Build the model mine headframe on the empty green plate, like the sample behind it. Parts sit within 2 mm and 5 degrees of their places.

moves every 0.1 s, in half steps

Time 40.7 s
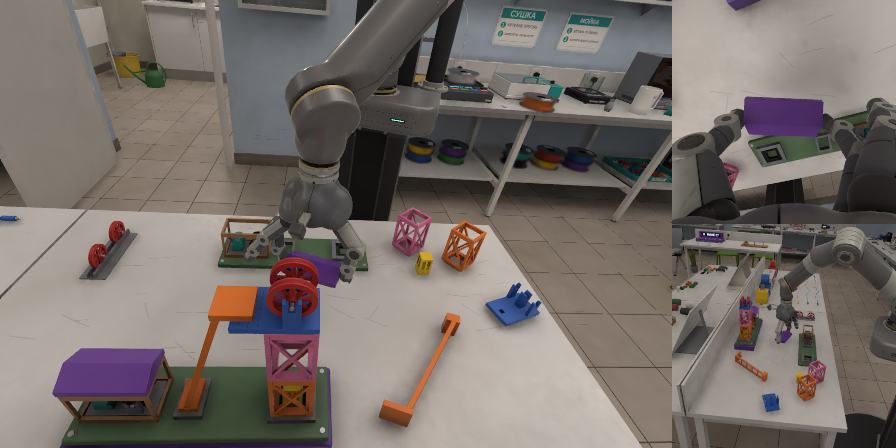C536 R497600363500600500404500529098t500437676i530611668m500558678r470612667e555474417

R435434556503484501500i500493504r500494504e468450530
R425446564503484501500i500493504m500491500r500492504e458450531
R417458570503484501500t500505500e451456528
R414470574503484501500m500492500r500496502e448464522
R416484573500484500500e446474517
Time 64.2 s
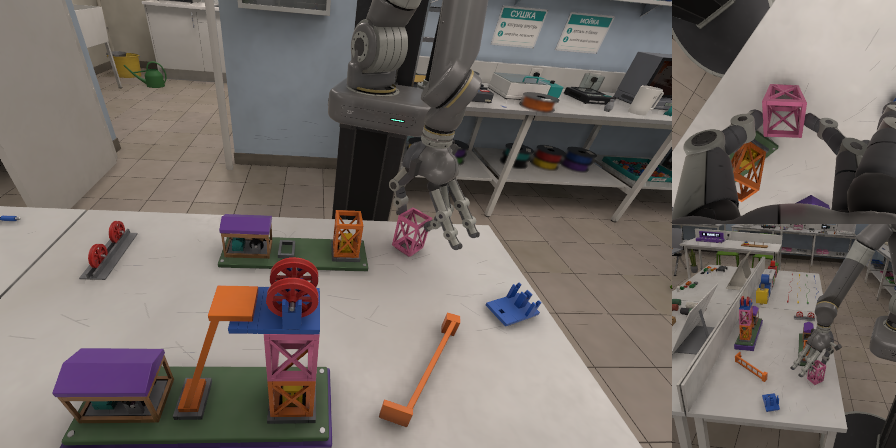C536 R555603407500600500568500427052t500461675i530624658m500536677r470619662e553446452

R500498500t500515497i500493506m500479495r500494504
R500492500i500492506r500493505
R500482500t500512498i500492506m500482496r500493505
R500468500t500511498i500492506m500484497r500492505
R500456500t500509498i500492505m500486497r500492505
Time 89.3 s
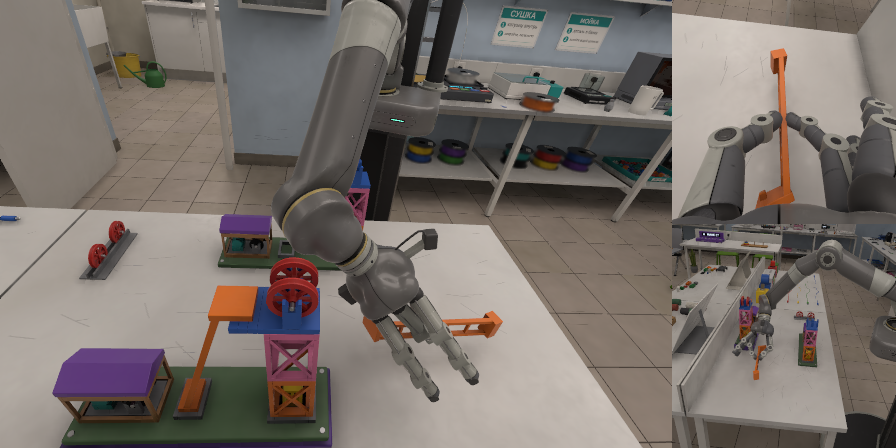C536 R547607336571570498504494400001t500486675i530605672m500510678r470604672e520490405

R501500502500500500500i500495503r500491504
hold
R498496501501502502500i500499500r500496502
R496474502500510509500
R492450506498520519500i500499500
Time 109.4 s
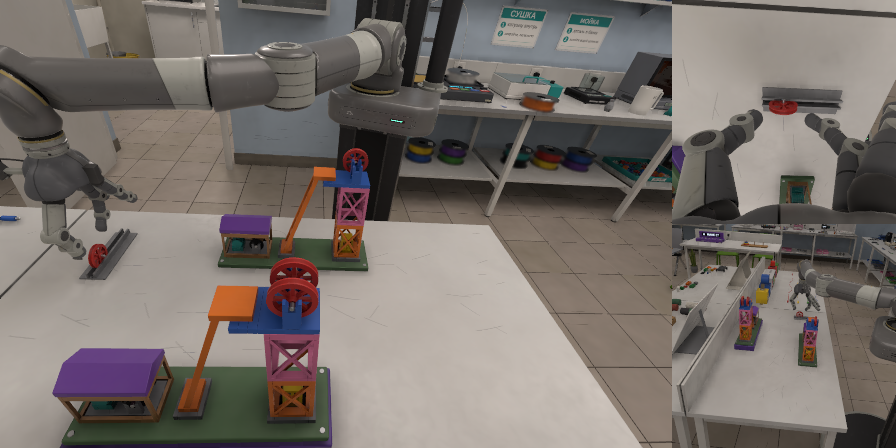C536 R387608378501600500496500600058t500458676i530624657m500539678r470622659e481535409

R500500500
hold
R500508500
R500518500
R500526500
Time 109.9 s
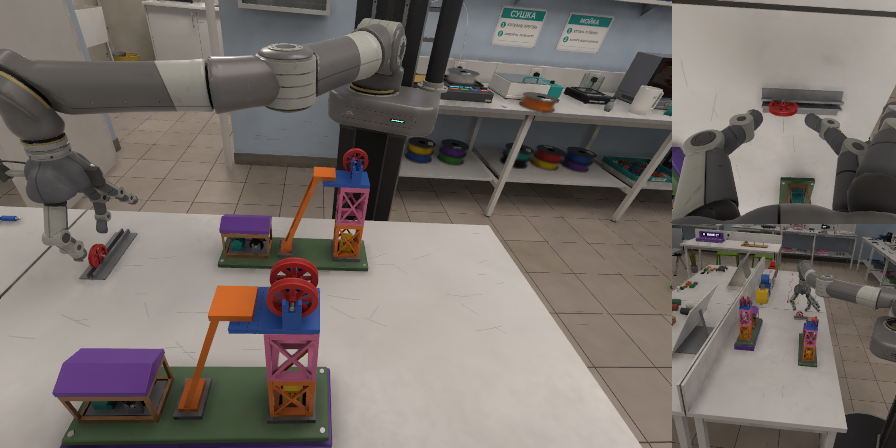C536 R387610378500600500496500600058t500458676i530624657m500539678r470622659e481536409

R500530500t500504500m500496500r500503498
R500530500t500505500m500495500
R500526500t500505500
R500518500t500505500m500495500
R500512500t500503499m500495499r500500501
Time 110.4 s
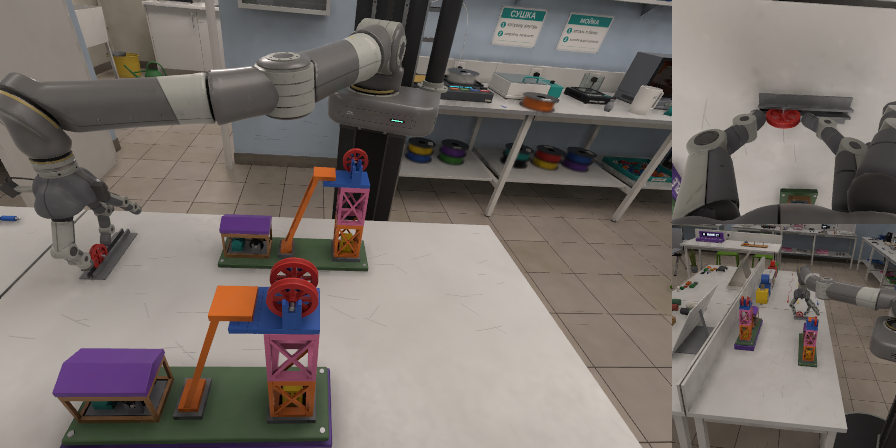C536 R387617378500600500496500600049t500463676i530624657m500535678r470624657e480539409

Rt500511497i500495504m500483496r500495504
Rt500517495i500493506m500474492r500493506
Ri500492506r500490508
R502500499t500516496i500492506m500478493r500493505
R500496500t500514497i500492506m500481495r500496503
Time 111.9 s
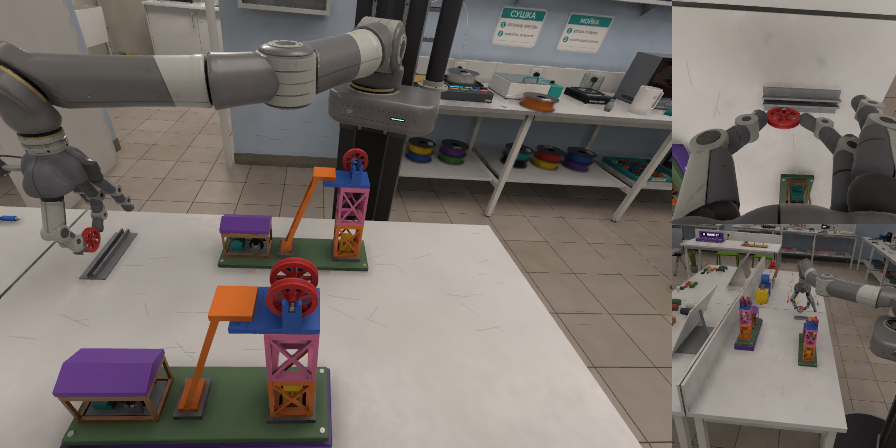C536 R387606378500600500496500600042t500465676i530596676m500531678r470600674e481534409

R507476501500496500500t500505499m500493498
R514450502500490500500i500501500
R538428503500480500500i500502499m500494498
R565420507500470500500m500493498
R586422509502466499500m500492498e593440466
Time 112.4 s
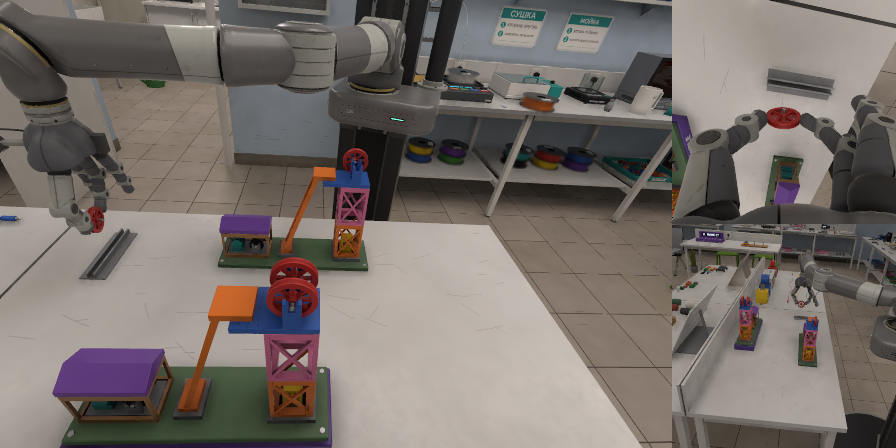C536 R395592379500600499481501598043t500466676i530597676m500532678r470599675e492524403

R596428511502466499500t500506499i500499500m500490498r500499500e602442472
R603436512502468499500t500507499e608444478
R606440513504468498500m500489498r500498501
R608444512504470498500t500507498i500499500m500490498r500497501
R608446514504472498500
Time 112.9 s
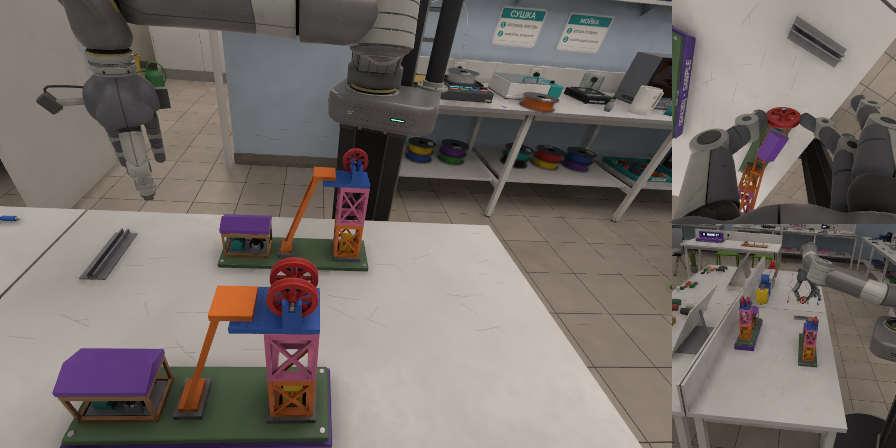C536 R424574382499600499452501588042t500466676i530595676m500531678r470597676e522507398

R608446514504474498500t500505499m500493499r500499500e604444514
R610448513501476497500t500504499i500503499m500494499r500503499e601448522
R610450513501478497500i500506498r500505498
R611452514504478498500t500503499i500507497m500494498r500506497
R613452514504476498500i500506497r500506496
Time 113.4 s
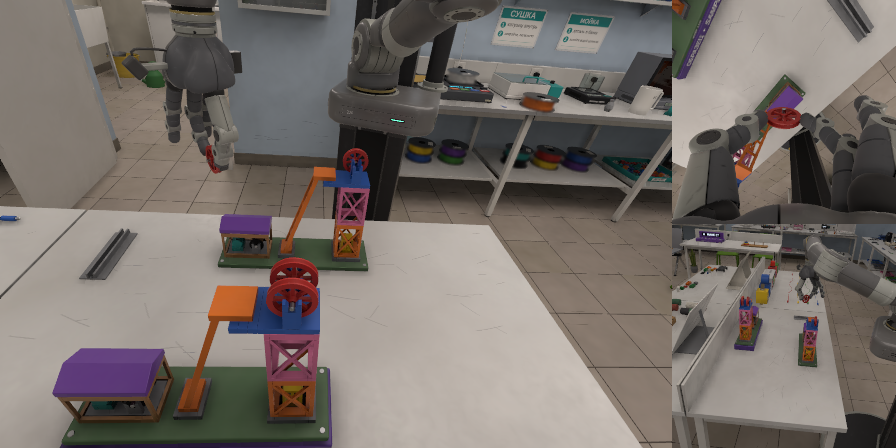C536 R454560386500600499433500574043t500466676i530600674m500532678r470599674e552492406

R612454512504476498500i500506497m500495499r500507496e596458551
R612458512504474498500t500505499i500504498m500493498r500504498e596464559
R615460513502472499500t500507499i500498501m500490498r500499501e591464568
R616464514501468497500i500496502r500494503e587464577
R616468514501464497500i500495503r500493504
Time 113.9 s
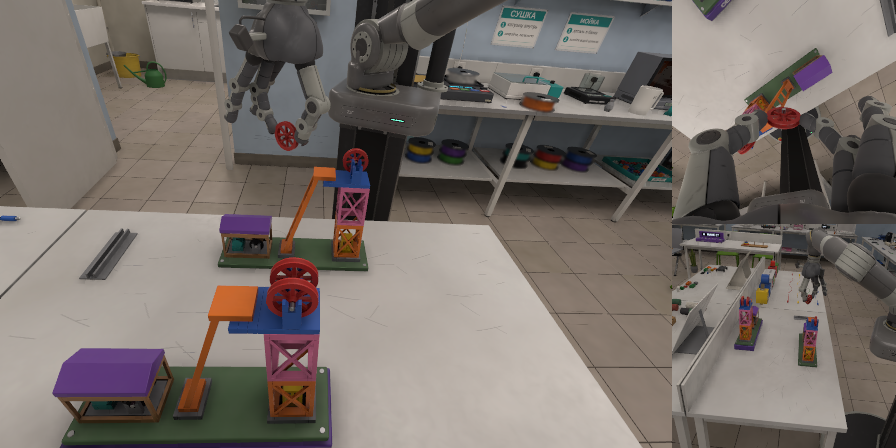C536 R486549390500600499416500554042t500466676i530603673m500531678r470603672e579482424

R616480512504454498500i500494503m500491498r500493503
R615492513504444498500t500505499m500492498r500496502
R598510510502438499500i500499500m500494499r500499500
R572528508502440499500t500504499i500503498m500495499r500504498
R538540503501458497500i500506497r500507497e518498527
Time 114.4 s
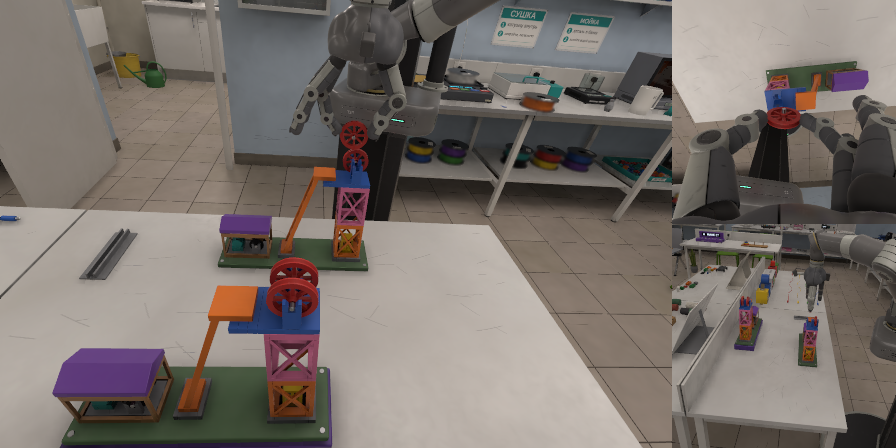C536 R512549393499600500401499510043t500466676i530598675m500532678r470597675e596475447

R512540501501480497500t500503499i500507496m500495499r500508496e507508501
R502524499i500507496r500507496
R500506500500498500500i500506496r500506496
hold
Rt500504499i500501500m500494498r500501500
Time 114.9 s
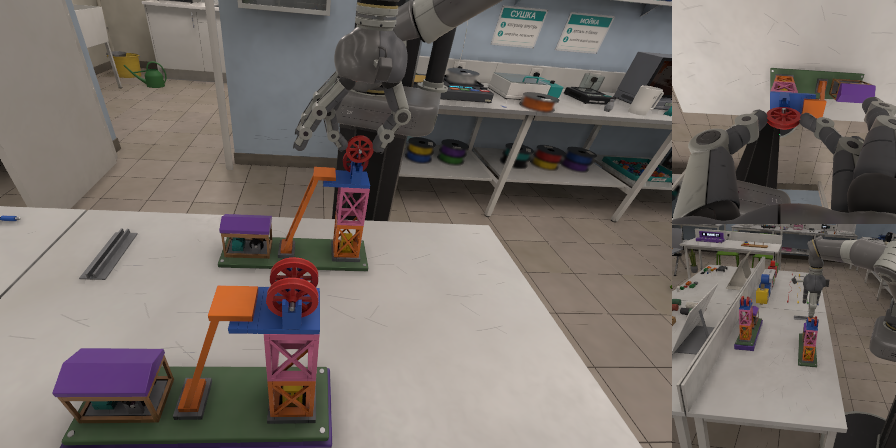C536 R516555393500600501400500495043t500465676i530608669m500532678r470608669e597476447

R500504500500502500500t500505499i500498502m500493498r500498502
R498518501497504499500i500496503r500496503
R498532501495504498500t500506499i500495503m500492498r500496502
R500534500490502498500i500495502m500491498r500496502
R500526500488500499500i500495502r500496502
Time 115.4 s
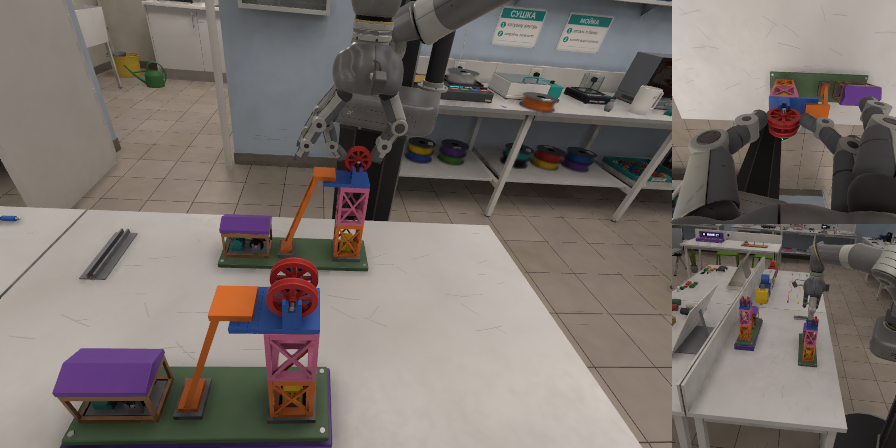C536 R515560393501600498400501497043t500466676i530604672m500532678r470604672e598479446

R501516502491500500500i500495502m500492498r500495503
R498510501
R499510503
R499508503
R499506503503500501500t500507498i500498501m500490498r500499500
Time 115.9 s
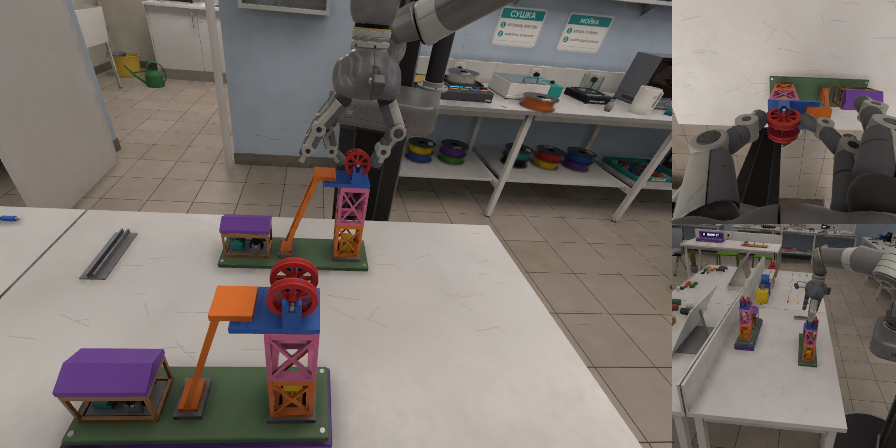C536 R516563393501600493400501497043t500465676i530598674m500531677r470599675e599480447

R499508503505500502500t500508498m500488498r500499500
R499504498512500501500i500497502r500498500
R500500496514500502500r500497501
R500502496509500500500m500490498
Rt500506499m500491498
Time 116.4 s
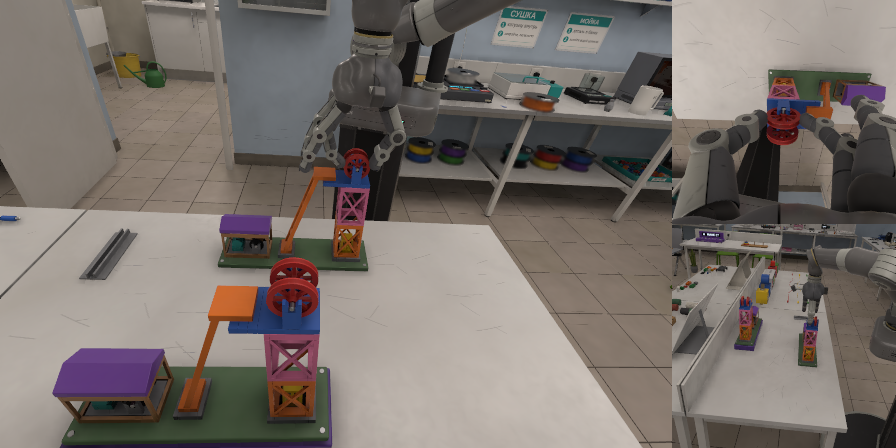C536 R515564393500600501400500497042t500466676i530595676m500531678r470596676e598481444

R500500500m500492498
Rt500505499i500502499m500493498r500501499
Ri500504498r500503499
R500500500i500505497m500494499r500505498
Rt500503499m500495499
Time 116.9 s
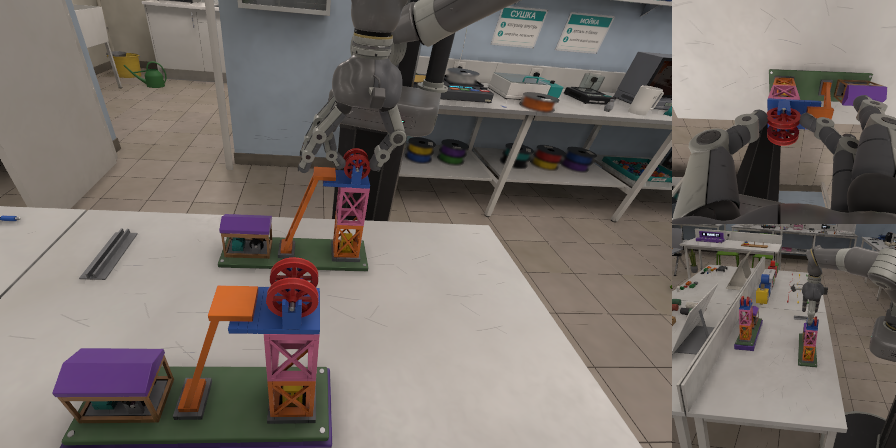C536 R516564393501600501400501497043t500466676i530599674m500532678r470599674e598481444

Rt500501500i500499501m500498500r500499500
R500498500t500499500i500497502m500501500r500496501
Rt500498500m500502500
Rt500497500m500503500
R500498500t500495500m500504500
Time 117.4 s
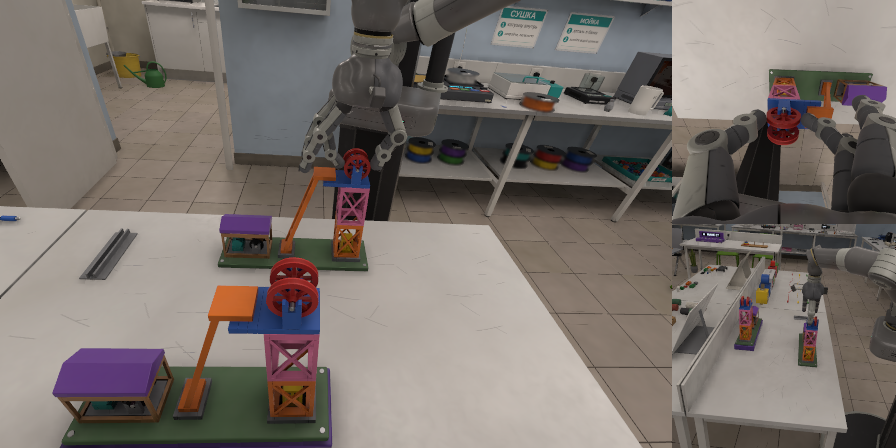C536 R516564393501600501400501497048t500463676i530597676m500535678r470595675e598481444

R500492500t500495500i500513493m500505500r500514493
R500474500i500517490r500518490
R496454502t500497500i500516490m500503500r500522487
R488436511t500489500i500514490m500510500r500516489
R481426519t500483500i500512491m500517500r500510492e482460521
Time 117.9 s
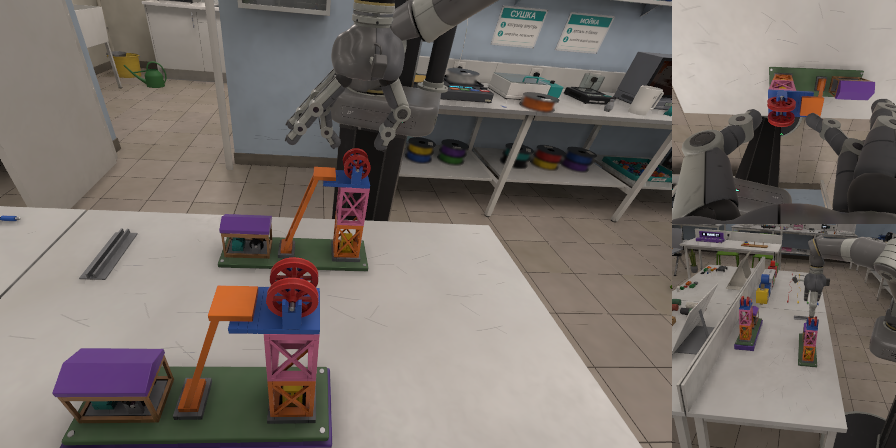C536 R514552394500600501400500497066t500454676i530618663m500544678r470621661e596475448

R476422524r500504496
R480424522i500504496r500505496
R498442501i500502498r500505496
R519464481i500503497r500505496
R525496474503500501500r500503497
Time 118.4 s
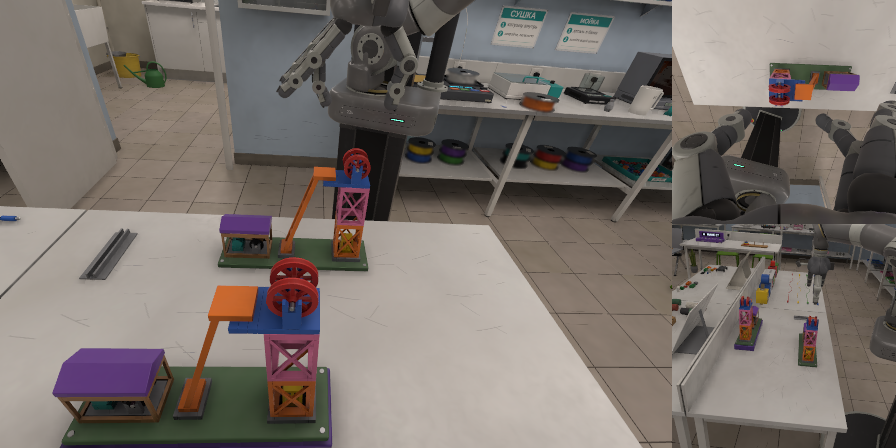C536 R514537395500600501400500497089t500443676i530622660m500555678r470623658e592467453

R520518478
R509516491i500504496r500502498
Rr500504496
R500500500r500504496
hold
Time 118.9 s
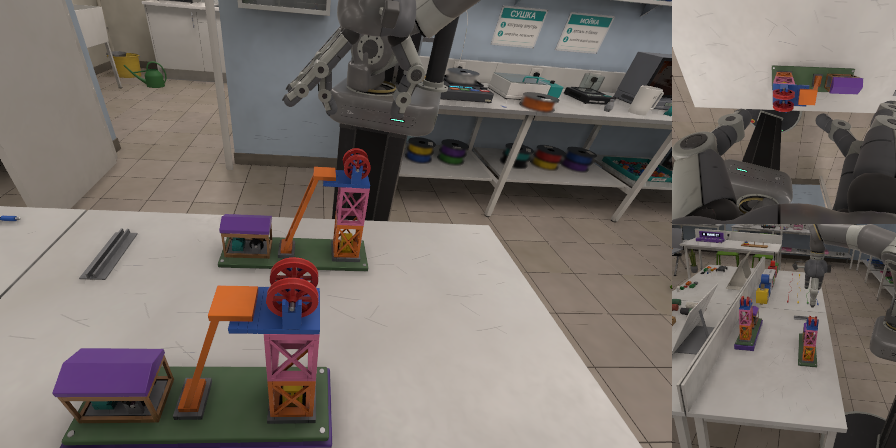C536 R515539393500600502400500497089t500443676i530622659m500555678r470622659e594469452

Rr500504496
Rr500503497
hold
hold
hold
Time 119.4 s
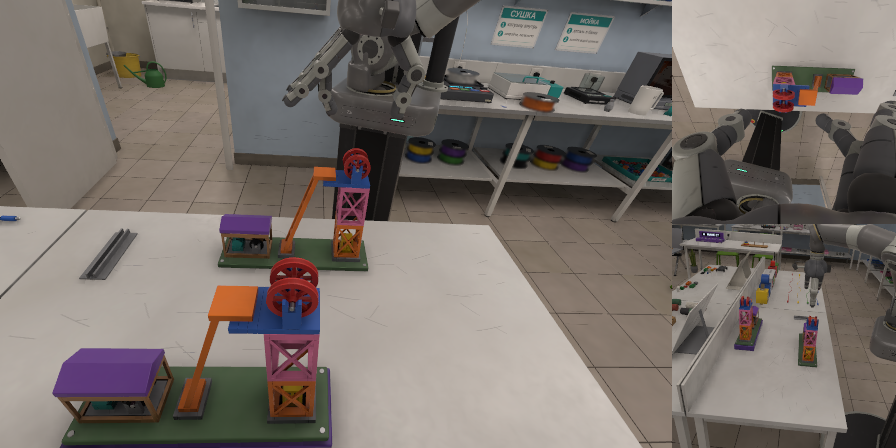C536 R515540393500600502400500497089t500443676i530622659m500555678r470621660e594469452

Rr500503497
hold
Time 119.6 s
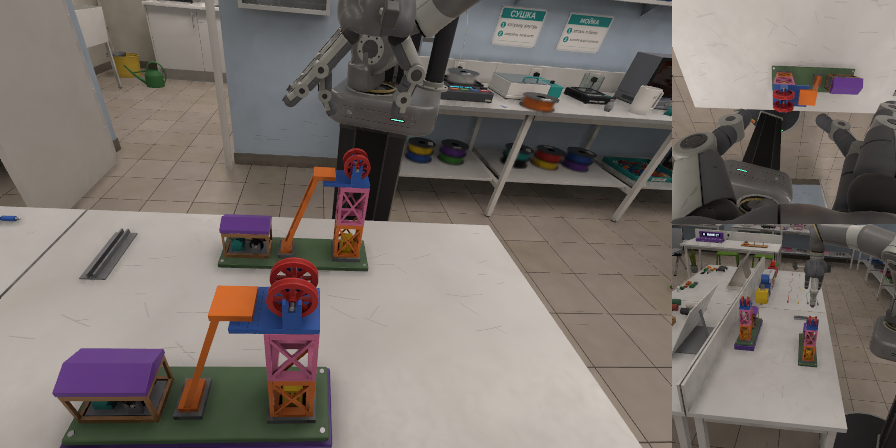C536 R515540393500600502400500497089t500443676i530622659m500555678r470621660e594469452

hold
Rr500503497
hold
hold
Rr500503497
hold
Rr500503497
Rr500503497
hold
hold
hold
Rr500506495
hold
hold
Rr500505496
Rr500505496
Rr500505496
Rr500504496
done
